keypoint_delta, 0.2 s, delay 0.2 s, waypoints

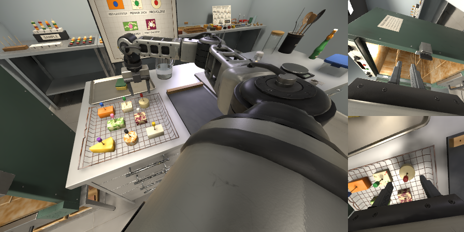R -166 346 477, -1 100 -1, 95 1 30, 70. L -416 303 -39, -80 0 60, 0 100 0, 22. Base. Head -54 48. Camera 444, 0 74 67, 100 0 0

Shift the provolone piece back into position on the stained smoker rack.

R501515504501501502501500502 L500500500500500500500500500 B500500500 E501499
